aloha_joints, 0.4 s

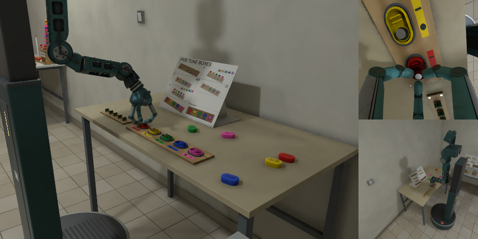R joints 14 -11 88 -31 -46 -129, 337 -108 24, 1 -1 -100, -66 75 -1, 21, tips 0 -19 136, 16 9 136, -16 10 136. Torso joints 837. Base. Camera -365 -1244 495, 59 74 -32, 78 -63 0
[0.251, -0.194, 1.527, -0.545, -0.794, -2.256, 0.14, 0.000, -0.019, 0.136, 0.016, 0.009, 0.136, -0.016, 0.010, 0.136, 0.837, 0.000, 0.000, 0.000]

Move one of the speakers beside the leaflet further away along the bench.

[0.251, -0.218, 1.635, -0.506, -0.868, -2.314, 0.15, 0.000, -0.019, 0.136, 0.017, 0.010, 0.136, -0.017, 0.009, 0.136, 0.837, 0.000, 0.000, 0.000]
